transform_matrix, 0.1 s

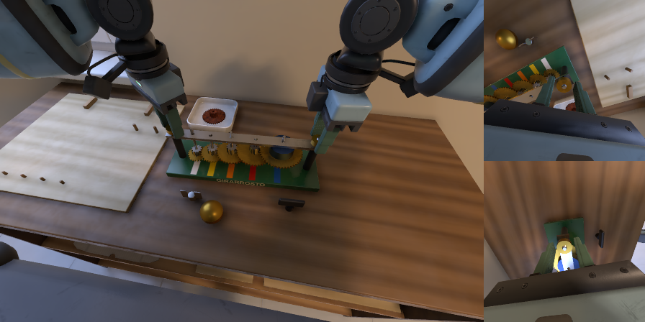R 512 -94 914, 0 1 -100, -99 -12 0, 37. L 499 206 915, 0 -1 -100, 60 80 -1, 37. Base. Head 9 52. Camera 220 12 1195, 60 10 -79, 16 -99 0
right matrix: 0.116 -0.993 0.001 0.512 -0.993 -0.116 0.006 -0.094 -0.006 -0.002 -1.000 0.914; gripper: 0.037
left matrix: -0.800 0.601 0.001 0.499 0.601 0.799 -0.012 0.206 -0.008 -0.009 -1.000 0.915; gripper: 0.037
base: 0.000 0.000 0.000
head: 0.163 0.915

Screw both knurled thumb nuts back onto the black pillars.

right matrix: 0.568 -0.823 0.002 0.512 -0.823 -0.568 0.007 -0.094 -0.005 -0.005 -1.000 0.914
left matrix: -0.989 0.147 0.006 0.499 0.146 0.989 -0.010 0.206 -0.008 -0.009 -1.000 0.916
head: 0.161 0.915
